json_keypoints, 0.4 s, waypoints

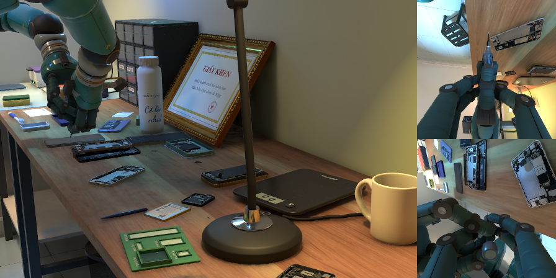R 446 -50 133, -9 69 -72, 8 -72 -69, 5, tips 0 -11 145, 12 11 146, -12 11 146. L 448 -64 154, 6 -70 -71, 100 9 -1, 4, tips 0 11 146, 12 -11 147, -12 -9 147. Base. Camera 172 -1256 391, 43 87 -25, 90 -45 -2
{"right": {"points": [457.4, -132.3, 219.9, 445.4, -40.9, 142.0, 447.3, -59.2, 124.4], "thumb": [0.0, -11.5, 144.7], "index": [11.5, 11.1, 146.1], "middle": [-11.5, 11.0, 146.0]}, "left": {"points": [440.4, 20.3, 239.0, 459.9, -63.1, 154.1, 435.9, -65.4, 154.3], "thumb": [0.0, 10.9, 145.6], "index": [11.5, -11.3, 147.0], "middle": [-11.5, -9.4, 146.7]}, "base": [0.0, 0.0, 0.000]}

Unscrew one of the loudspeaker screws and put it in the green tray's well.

{"right": {"points": [457.4, -132.6, 220.1, 445.5, -43.1, 140.4, 447.1, -57.4, 126.6], "thumb": [0.0, 3.8, 136.9], "index": [11.5, -1.4, 140.7], "middle": [-11.5, 0.2, 141.1]}, "left": {"points": [440.4, 20.5, 238.8, 465.5, -62.4, 153.9, 430.3, -65.8, 154.1], "thumb": [0.0, 18.1, 145.5], "index": [11.5, -18.5, 147.0], "middle": [-11.5, -16.5, 146.4]}, "base": [0.2, 0.0, 0.000]}
